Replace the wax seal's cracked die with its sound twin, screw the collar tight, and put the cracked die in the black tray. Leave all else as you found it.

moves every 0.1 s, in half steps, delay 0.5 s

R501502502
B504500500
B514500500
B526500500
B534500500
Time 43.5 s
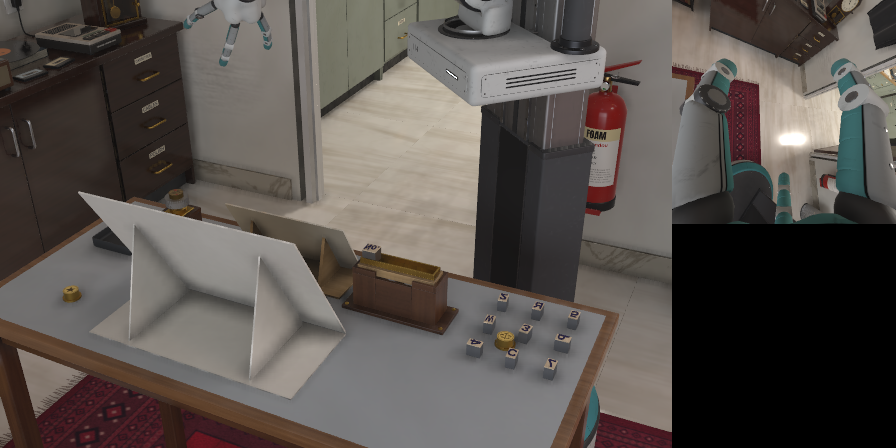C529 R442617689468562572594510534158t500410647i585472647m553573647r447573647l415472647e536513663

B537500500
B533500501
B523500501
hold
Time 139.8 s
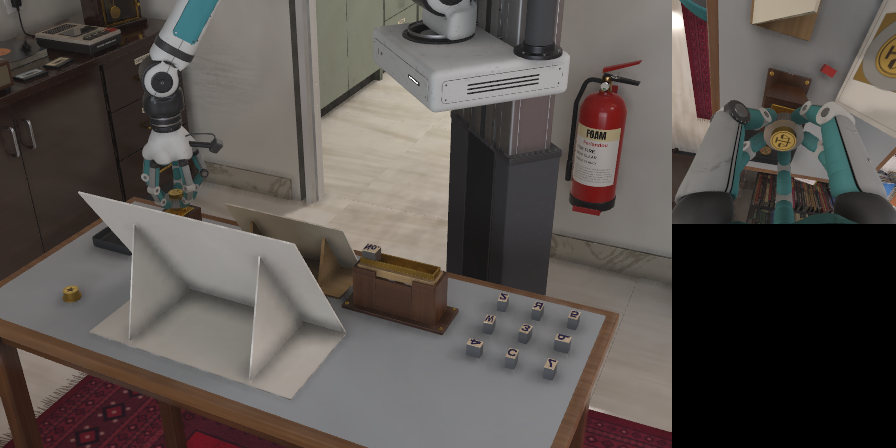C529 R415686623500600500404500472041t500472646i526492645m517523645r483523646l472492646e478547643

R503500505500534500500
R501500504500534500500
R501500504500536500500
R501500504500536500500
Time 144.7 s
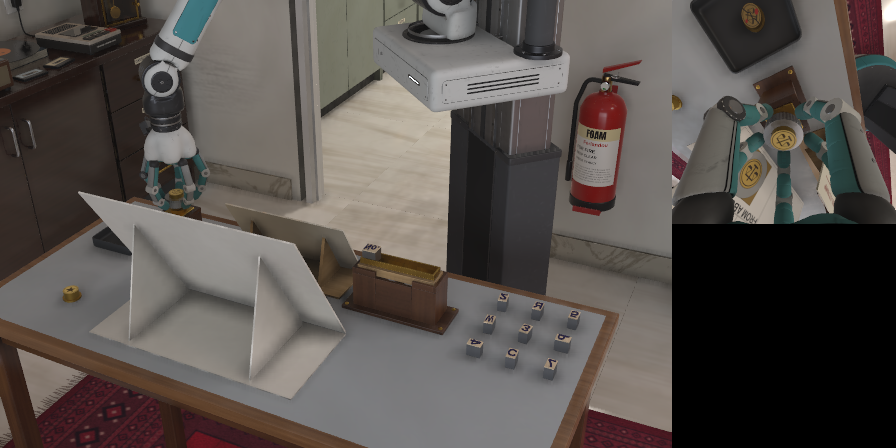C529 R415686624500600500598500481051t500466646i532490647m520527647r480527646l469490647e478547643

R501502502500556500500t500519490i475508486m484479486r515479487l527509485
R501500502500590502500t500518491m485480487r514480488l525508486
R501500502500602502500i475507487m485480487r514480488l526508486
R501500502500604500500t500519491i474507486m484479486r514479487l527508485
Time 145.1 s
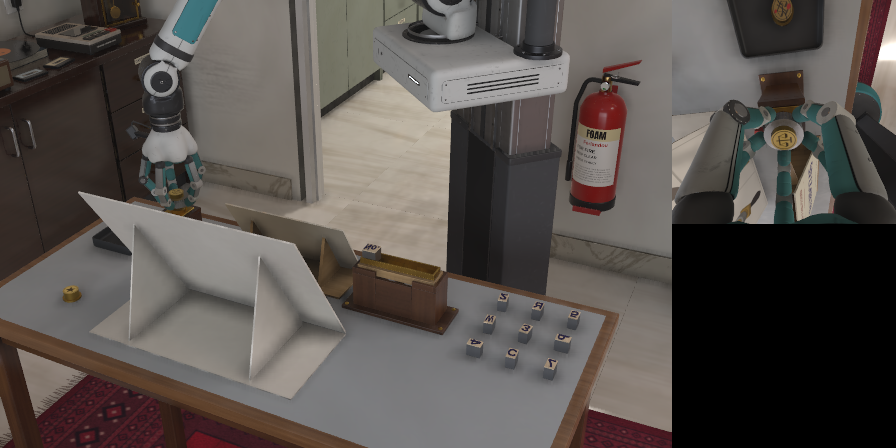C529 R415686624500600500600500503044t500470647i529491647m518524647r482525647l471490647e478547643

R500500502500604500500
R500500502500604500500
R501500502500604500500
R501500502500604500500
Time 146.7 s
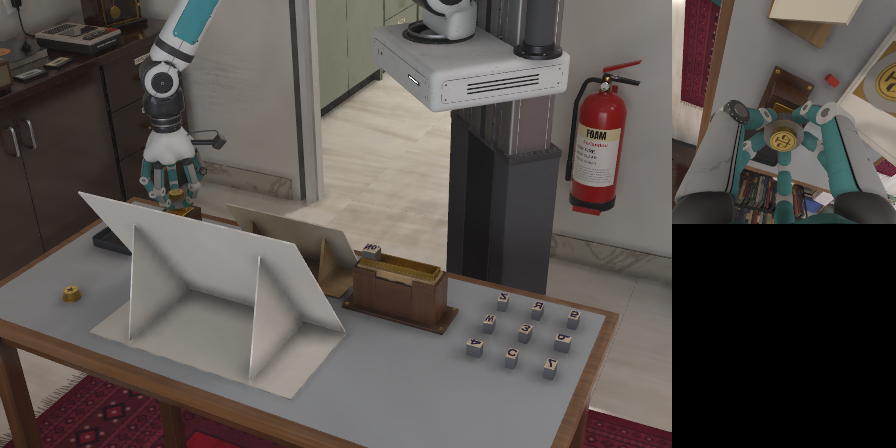C529 R415686623500600500412500453041t500472646i527492646m517522646r484524646l473491646e478547643

R501500504500534500500
R501500504500534500500
R501500504500534500500
R501500504500534500500
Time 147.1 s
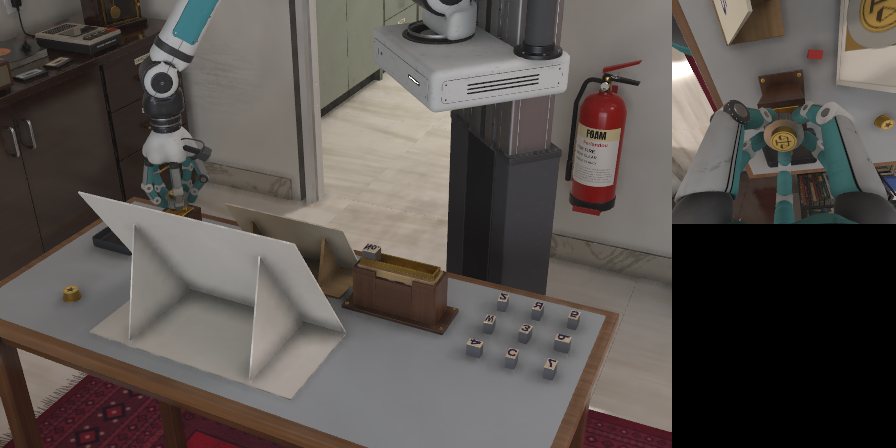C529 R415686623500600500400500505040t500472646i527492646m517522646r484524646l473491646e478547643

R501500504500534500500
R503500503500534500500
R503500503500534500500
R501500504500544500500
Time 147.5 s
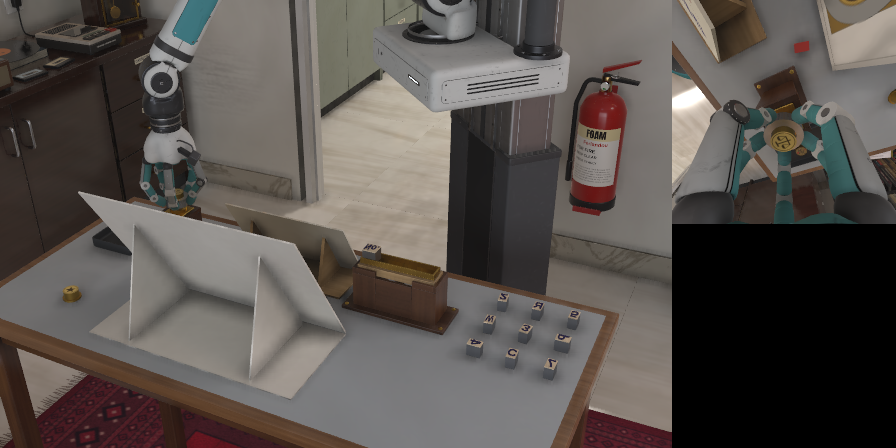C529 R415687623500600500405500530040t500472646i527491646m517522646r484524646l473491646e478547643

R501500504500570500500
R503500503500584500500
R503500503500566500500
R503500503500544500500
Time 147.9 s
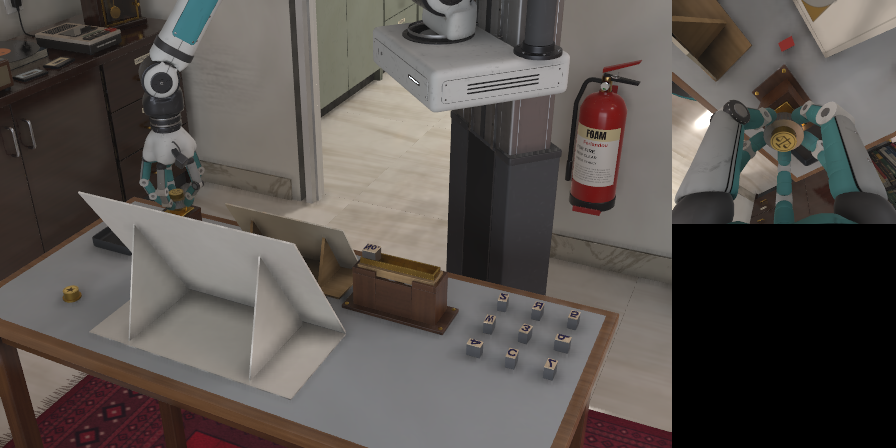C529 R415687623500600500415500553040t500472646i527492646m517522646r483524646l473491646e478547643

R501500502500536500500
R501500502500534500500
R501500502500534500500
R501500502500534500500
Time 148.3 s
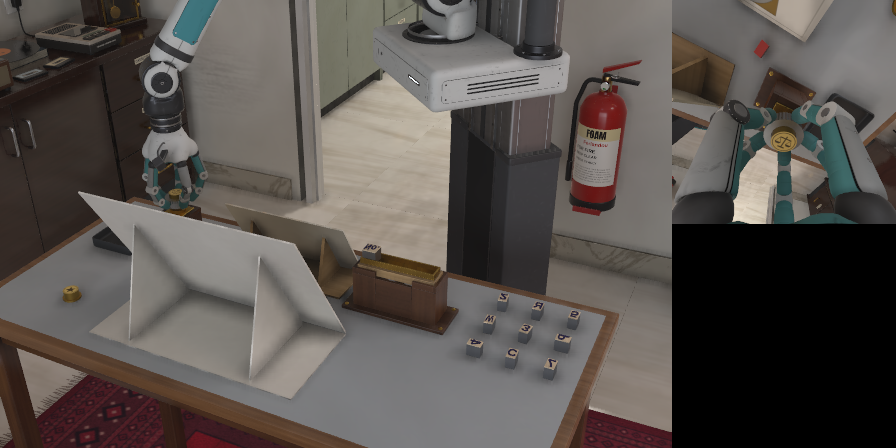C529 R415687623500600500449500586040t500472646i527491646m517522646r483523645l473491646e478547643

R501500502500536500500
R503500503500536500500
R503500503500536500500
R503500503500532500500i474506486r511477487
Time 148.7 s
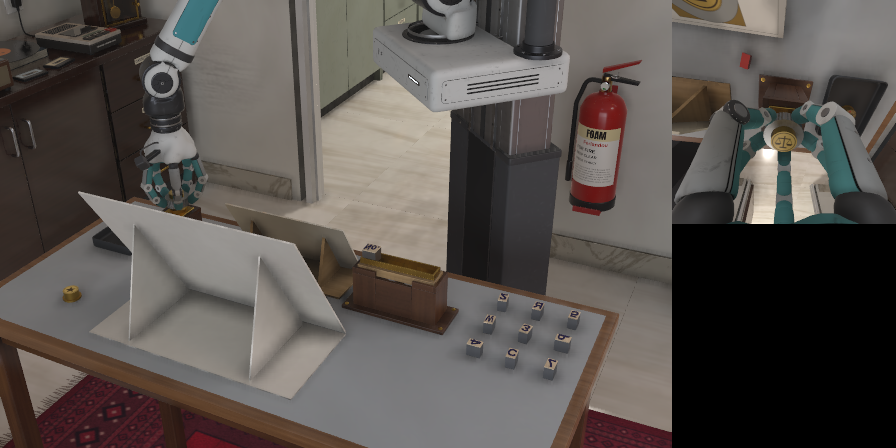C529 R415687624500600500476500597040t500472646i527491646m517522646r483523645l473491646e478547643

R503500503500524500500
R503500503500516498500
R501498502500514498500t500519490i474508485m482481486r510476487l527507485
R501500502500514500500
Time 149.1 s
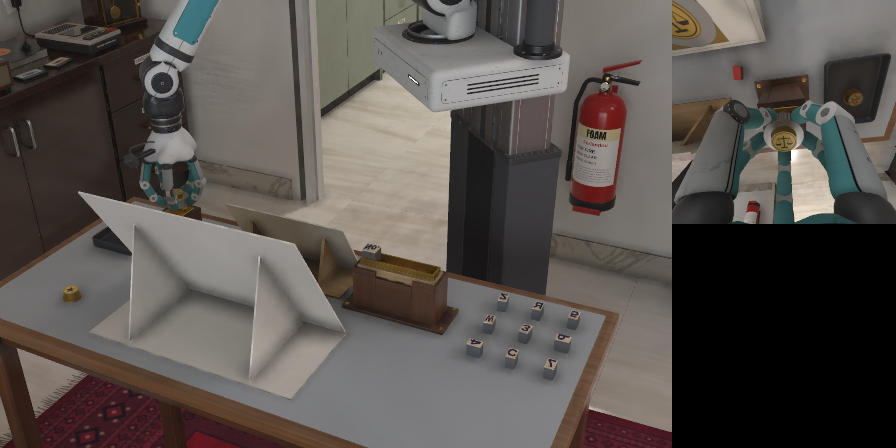C529 R415687624500600500502500600040t500472646i527491646m517522646r484524645l473492646e478547643

R501500502500512500500
R503498503500512500500
R501498502500514500500t500520490i473509485m481480486r510475486l528506484
R501500502500514500500
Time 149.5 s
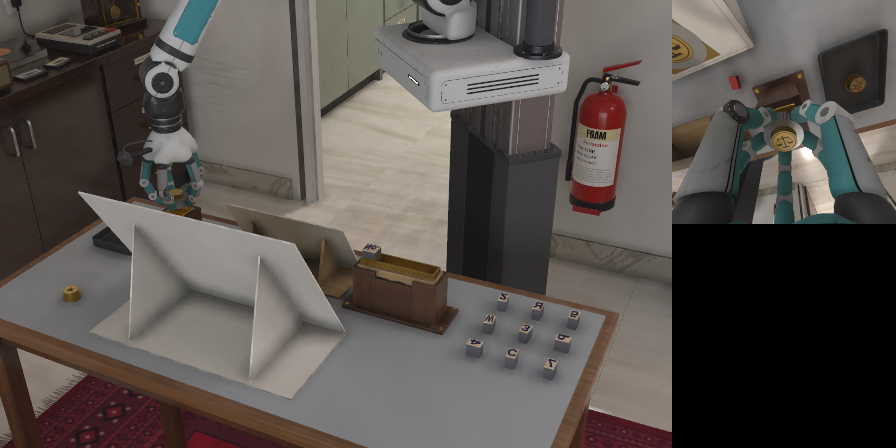C529 R415687624500600500520500598040t500471646i527490646m518521646r485524645l473492646e478547643

R501498502500514500500
R501498502500514500500
R501500502500514500500
R501498502500514500500i474511485m480482486r508474486l529504484
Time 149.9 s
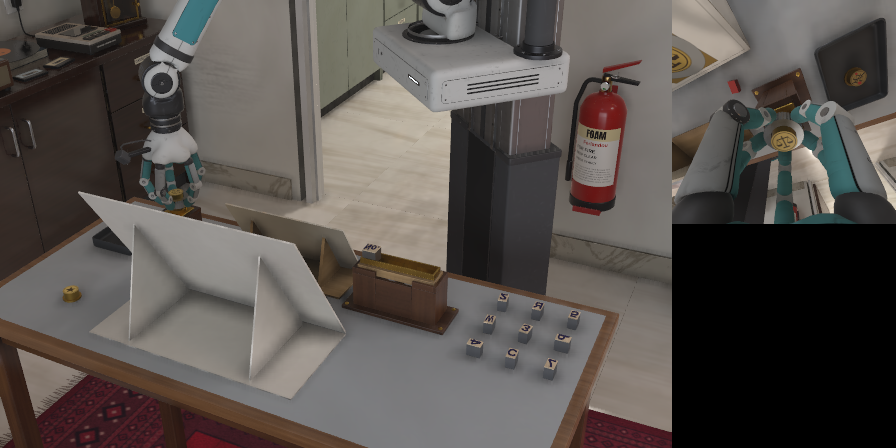C529 R415687624500600500529500596040t500471646i527490646m518521646r484524645l473492646e478547643

R501500502500500500500
Rm478483486r507473486l529502484
hold
hold
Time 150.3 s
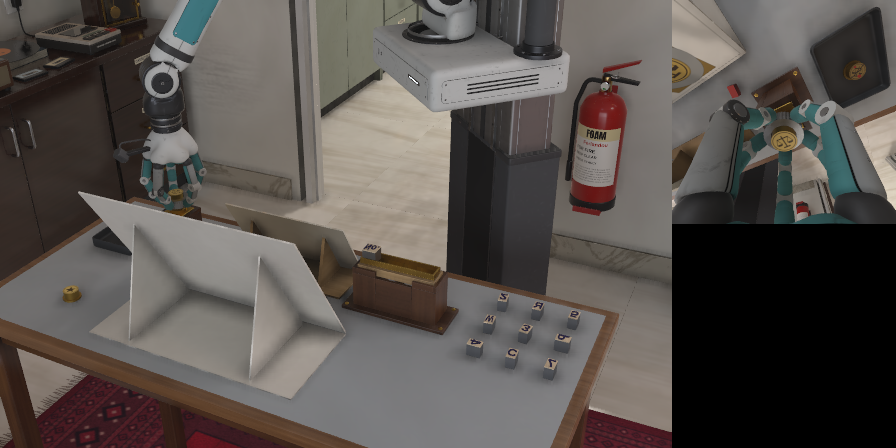C529 R415687624500600500537500593040t500471646i527489646m518521646r485524645l473493646e478547643

hold
R501500502500512500500i475512485m479483486r506473486l529502485
R501500502500520500500
R501500502500524500500i475513485m478484486l529501484
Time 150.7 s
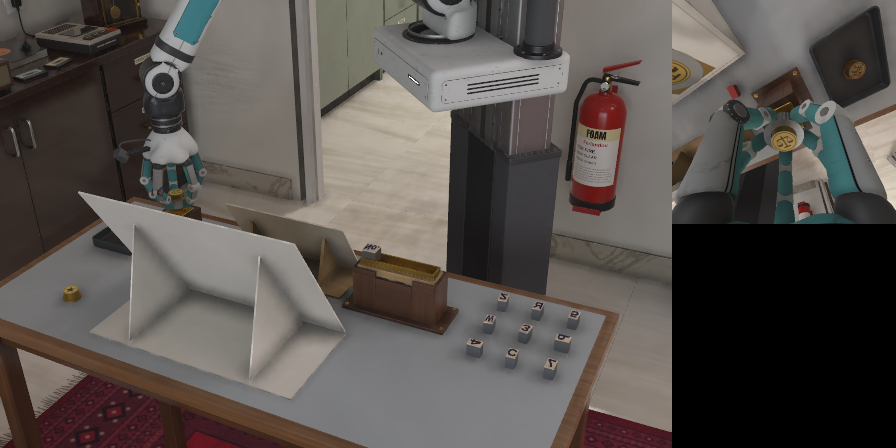C529 R415687624499600501537500593040t500471646i527489646m518521646r485524645l473492646e478547643

R501500502500526500500
Ri475515484m475484485r512479487l529497484
R501500502498510500500i476516485m474486485l530495484
Rl531494484
hold
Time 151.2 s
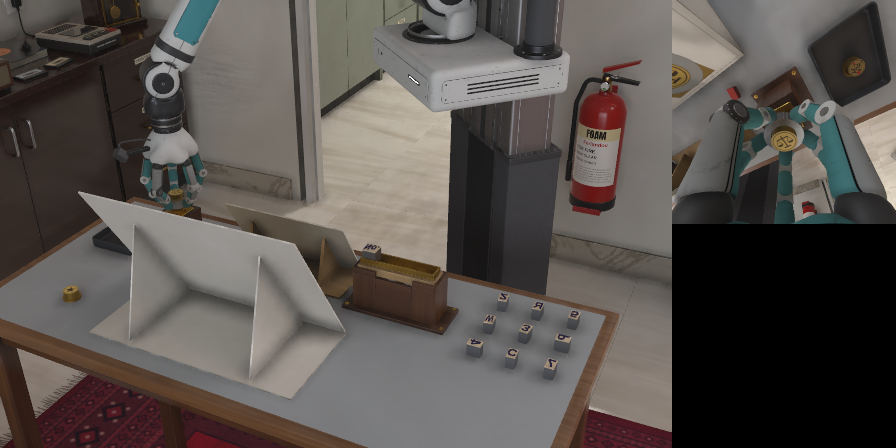C529 R415687624499600501542500591041t500471646i526489646m519520646r485524645l473493646e478547643

Rt500515493i481510490m481486489r510484491l523502489
R501500502500500500500t500505498i494505497m493496497r504494497l508500497
R501500502500494500500t500499500i500501500m500501500r499500500l500501500
Ri501500500l499500500
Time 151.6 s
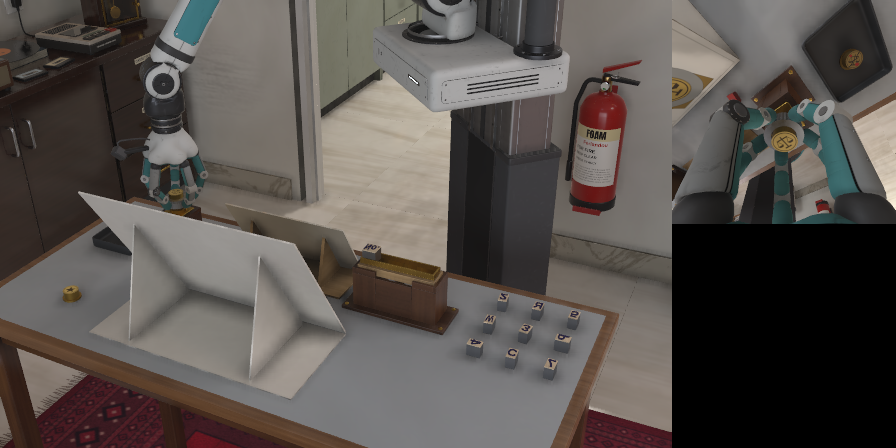C529 R415687623499600501550500587040t500471646i525488646m520520646r481521645l472494646e478547643

Rm500501500r500500499
Rt500500499i500500499r500500499
R501498502500500500500t500498500i502500500m501502500r499502500l498500500
R503480503t500493500i508499500m503507500r497507501l493498499
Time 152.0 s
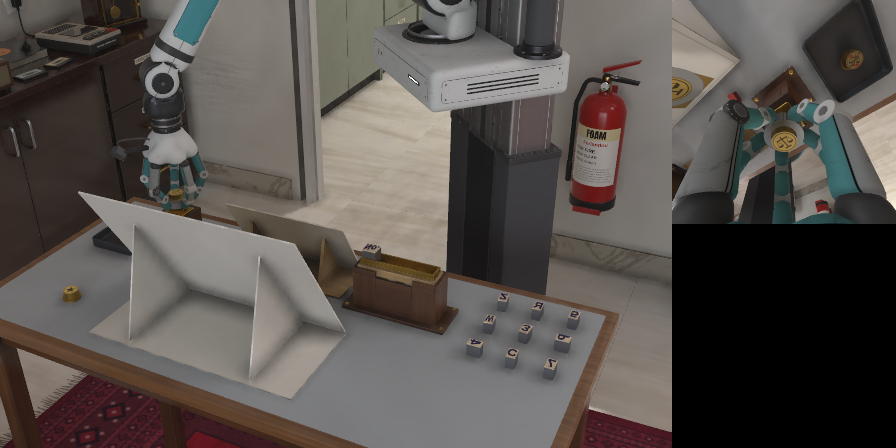C529 R415687623499600501549500587042t500471646i526487646m521520646r480522645l472492646e478547643

R503456503498500501500t500488500i512499500m504511500r495510501l488496499
R507434504493500511500t500488500i513499500m505512500r494512501l488495500
R513426507493500521500m503509500
R517428508491500529500r498505500
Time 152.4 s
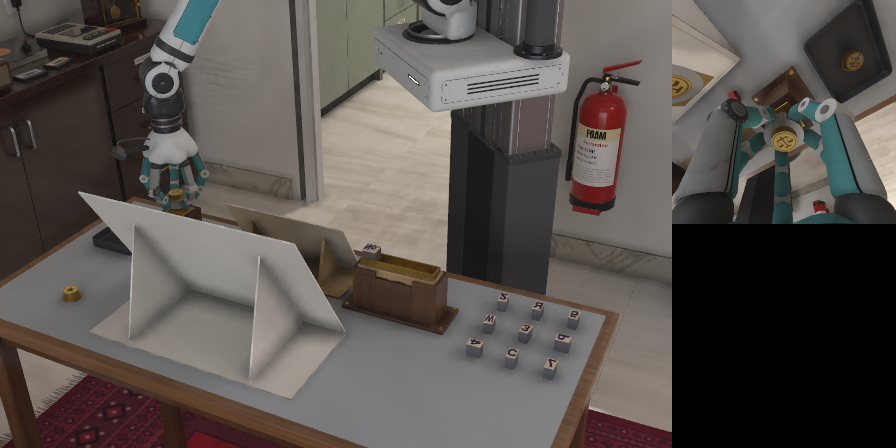C529 R415687623499600501548500588045t500469646i528486646m522522646r479523645l470491647e478547643

R519438507490500531500r500502500
R521448507490500531500
R523454508490500533500i501501500m500501500
R526458511490500533500
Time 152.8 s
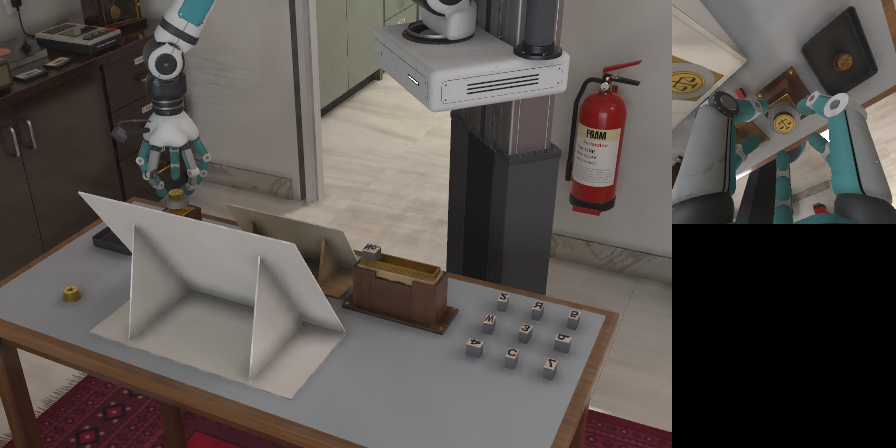C529 R416676624494600498548505588069t500456646i540486646m526533646r474533646l459487646e483540645

R530460512490500533500
R534464513490500533500
R536468513490500531500
R532476512492500523500
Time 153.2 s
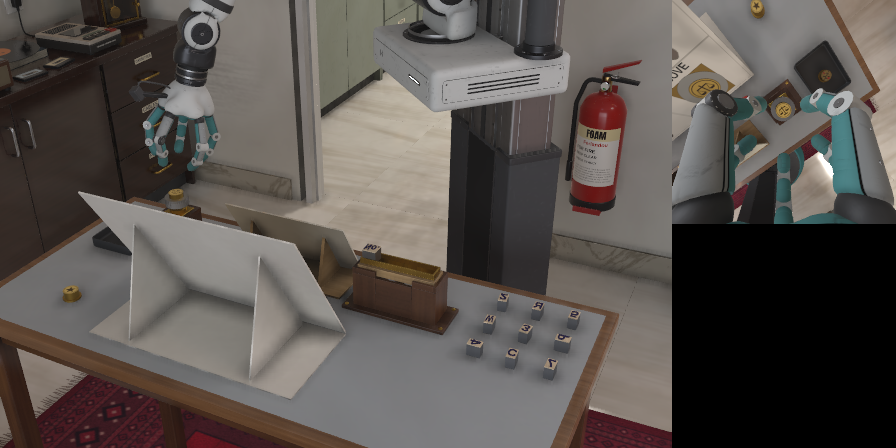C529 R419663625471595491545521587074t500455646i543485646m527536646r473536646l457486646e496526649

R526484511496500516500
R515492508498500508500
hold
hold
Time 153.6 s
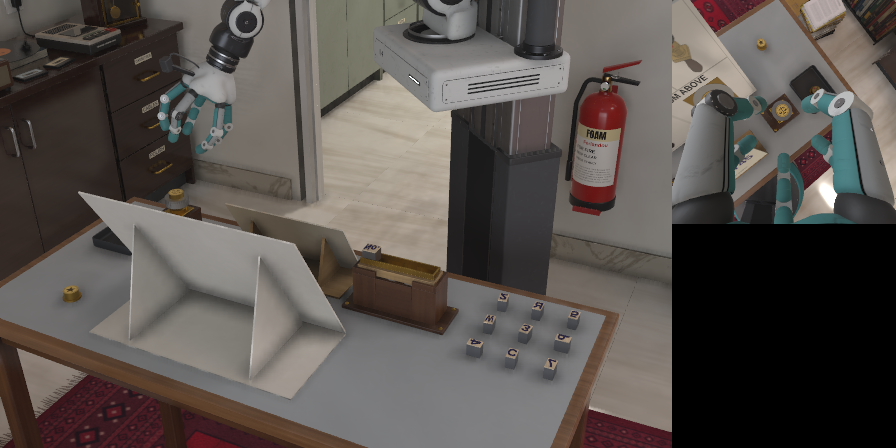C529 R425654627449585484537538585074t500455646i543486646m527537646r473536646l457486646e509517653

hold
hold
hold
hold
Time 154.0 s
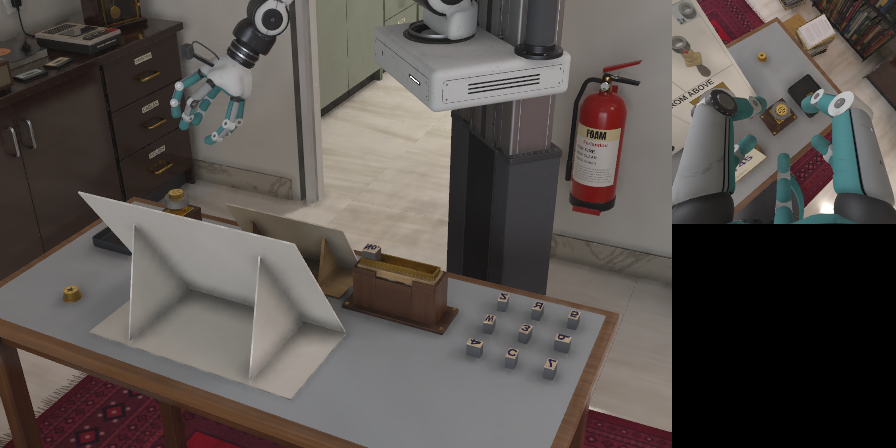C529 R429650628441579482533544584074t500455646i543486646m527537646r473536646l457486646e515514654

hold
hold
hold
hold
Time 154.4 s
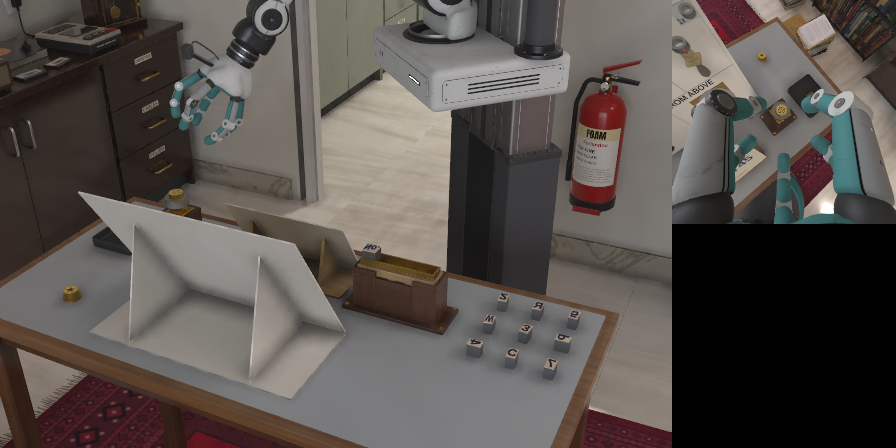C529 R429650628441579482533544584074t500455646i543486646m527537646r473536646l457486646e515514654

hold
hold
hold
hold
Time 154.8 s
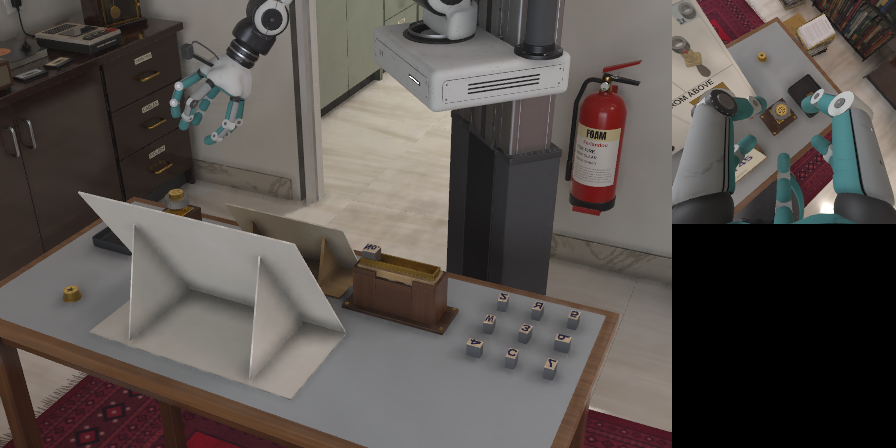C529 R429650628441579482533544584074t500455646i543486646m527537646r473536646l457486646e515514654

done
